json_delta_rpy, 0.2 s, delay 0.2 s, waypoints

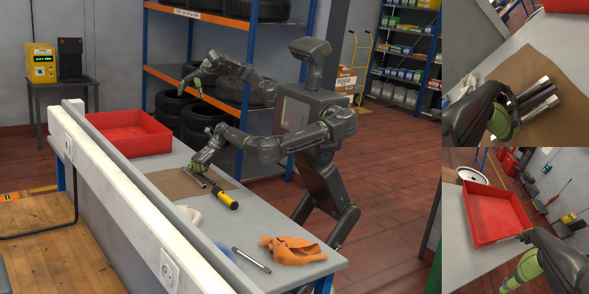R 325 -509 1134, 1 0 -100, 65 -76 0, 96, tips 15 -12 123, 21 106 124, 4 106 125, -13 107 122, -28 104 102. L 451 -175 870, 0 0 -100, -100 -4 0, 1, tips 18 -34 107, 21 -54 109, 7 -45 63, -10 -43 56, -22 -42 51. Base. Camera 1355 1311 1670, -52 -77 -36, -84 53 8

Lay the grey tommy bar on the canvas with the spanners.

{"right": {"position": {"x": 0.1, "y": -0.2, "z": -0.1}, "rotation": {"roll": 0.0, "pitch": -0.1, "yaw": 0.0}}, "left": {"position": {"x": -0.3, "y": -0.4, "z": -4.2}, "rotation": {"roll": 0.0, "pitch": -0.1, "yaw": 0.0}, "grip": 0.00, "thumb": {"thumb_x": -0.1, "thumb_y": -6.8, "thumb_z": -3.3}, "index": {"index_x": 0.2, "index_y": 7.3, "index_z": -4.6}, "middle": {"middle_x": 0.0, "middle_y": 0.0, "middle_z": 0.8}, "ring": {"ring_x": -0.1, "ring_y": -0.2, "ring_z": -0.3}, "little": {"little_x": 0.4, "little_y": 0.0, "little_z": 0.0}}, "base": {"forward": -0.2, "left": -0.1, "turn_left": 0.0}}
